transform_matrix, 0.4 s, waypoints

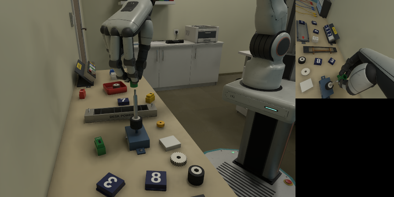R 692 -74 213, 0 0 -100, 95 32 0, 10, tips 22 51 176, 33 81 178, 9 84 177, -14 61 79, -31 59 73. Camera 982 350 366, -57 -72 -40, -78 62 -1
matrix: -0.319 0.948 -0.001 0.692 0.948 0.319 -0.002 -0.074 -0.002 -0.002 -1.000 0.213; gripper: 0.010; thumb: 0.022 0.051 0.176; index: 0.033 0.081 0.178; middle: 0.009 0.084 0.177; ring: -0.014 0.061 0.079; little: -0.031 0.059 0.073

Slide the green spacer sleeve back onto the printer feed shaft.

matrix: -0.320 0.947 -0.002 0.689 0.947 0.320 0.001 -0.072 0.001 -0.001 -1.000 0.165; gripper: 0.000; thumb: 0.022 0.064 0.172; index: 0.032 0.075 0.176; middle: 0.008 0.077 0.174; ring: -0.014 0.062 0.079
